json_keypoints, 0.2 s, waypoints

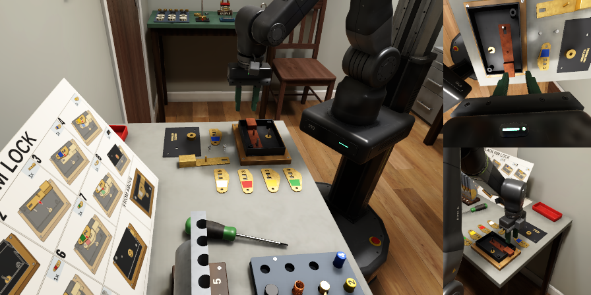R 428 -129 96, 1 0 -100, 86 -50 1, 35. Base. Camera 942 434 489, -50 -65 -58, -81 59 3
{"arm": {"points": [427.3, -129.3, 215.7, 404.3, -115.3, 95.5, 452.2, -143.2, 95.9]}, "base": [0.0, 0.0, 0.000]}

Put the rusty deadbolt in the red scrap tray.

{"arm": {"points": [412.5, -117.2, 202.4, 388.8, -102.7, 82.4, 436.5, -130.8, 82.4]}, "base": [0.0, -0.1, 0.000]}
